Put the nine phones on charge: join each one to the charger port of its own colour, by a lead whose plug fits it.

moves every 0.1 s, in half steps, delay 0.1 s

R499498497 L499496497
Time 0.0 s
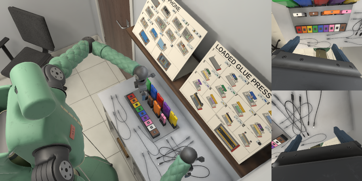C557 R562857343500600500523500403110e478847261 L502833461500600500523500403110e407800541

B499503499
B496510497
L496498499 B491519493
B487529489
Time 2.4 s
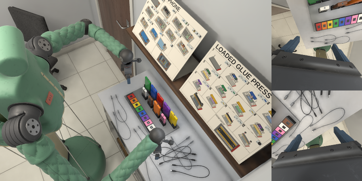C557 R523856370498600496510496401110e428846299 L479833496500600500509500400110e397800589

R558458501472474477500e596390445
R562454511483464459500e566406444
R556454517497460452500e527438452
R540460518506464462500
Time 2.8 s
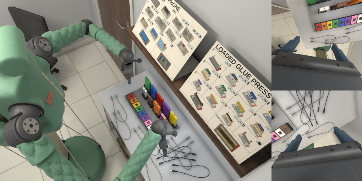C557 R534849371519597483526479406110e445825287 L480834495500600500509500400110e398800588

R527468513506474479500
R516482508504486491500
hold
hold
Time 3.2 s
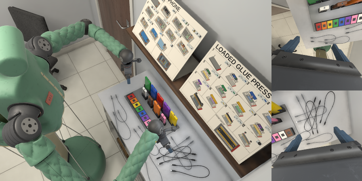C557 R540844374534593490538477410110e445821282 L480833495500600500509500400110e397800589

hold
hold
hold
R495496496
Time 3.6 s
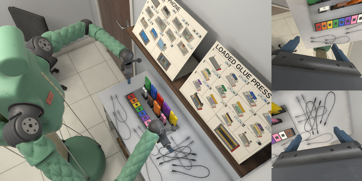C557 R540844374534593490537477410110e445821282 L480833495500600500509500400110e397800588

R493494495
hold
hold
R499498497
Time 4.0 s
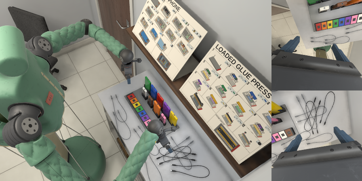C557 R539844374534593490537477410110e445821281 L480833495500600500509500400110e397800588

hold
hold
Re514480492
Re523458479
Re530444473
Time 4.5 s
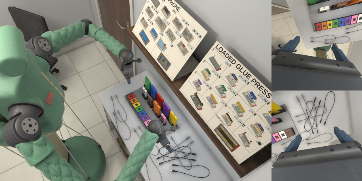C557 R539844374535593490537477410110e445819281 L480833495500600500509500400110e397800588

Re528444477
Re527442478
Re527442480
Re528444483
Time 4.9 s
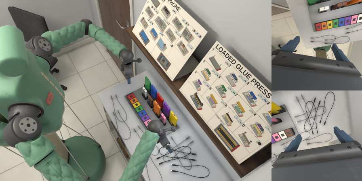C557 R539844374535593490537477410110e451807274 L480833495500600500509500400110e397800588

Re530438484
Re528438487
Re527444491
Re526444493
